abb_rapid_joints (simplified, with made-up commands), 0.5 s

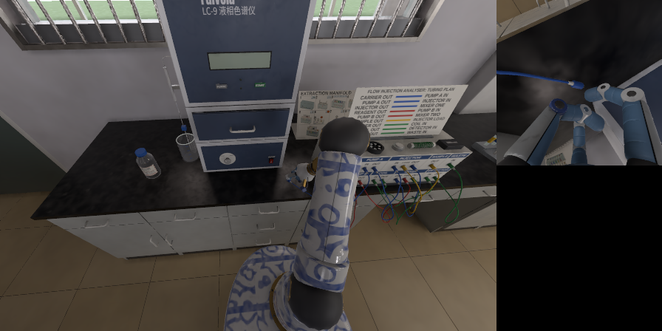R joints 18 42 -13 106 66 40 -121, 563 -130 45, 39 33 -86, 67 54 51, 25, tips 0 26 105, 15 9 132, -15 9 132. Torso joints 543. Base. Head -5 47. Camera 19 144 747, 68 -6 -73, -9 -100 0
MoveAbsJ [17.6,42.0,-12.9,105.6,66.0,40.3,-120.6], v10, fine, tool0;
g_MoveTo 24.9;
Set_thumb [0.0,25.9,105.3];
Set_index [15.3,8.7,132.5];
Set_middle [-15.5,9.0,132.1];
Set_torso [543.2];
Set_base [0.0,0.0,0.0];
Set_head [-5.0,47.0];

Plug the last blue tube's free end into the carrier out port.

MoveAbsJ [17.9,44.3,-12.5,105.9,70.1,38.4,-123.5], v50, fine, tool0;
g_MoveTo 26.6;
Set_thumb [0.0,28.5,101.7];
Set_index [15.4,8.8,132.4];
Set_middle [-15.6,9.0,132.1];
Set_torso [542.3];
Set_base [0.2,0.0,0.0];
